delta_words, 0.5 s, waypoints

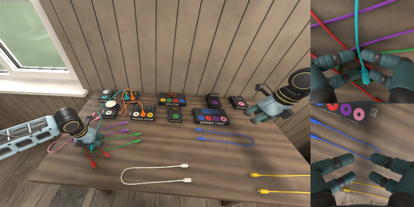R 411 381 316, -5 98 17, 96 1 27, 22, tips 19 -19 109, 19 20 109, -19 19 109, -19 -19 109. L -301 533 289, 0 99 14, 100 0 0, 7, tips 19 5 109, 19 -18 108, -19 -9 108, -19 18 107. Base. Camera 527, 0 68 74, 100 0 0

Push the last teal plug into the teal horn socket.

R right 0 tipaway 0 open 1t500499500i500500500m500500500r500500500 L down 5 near 1 tipaway 0 close 7t500484485i500525478m500522478r500477481 B500500500
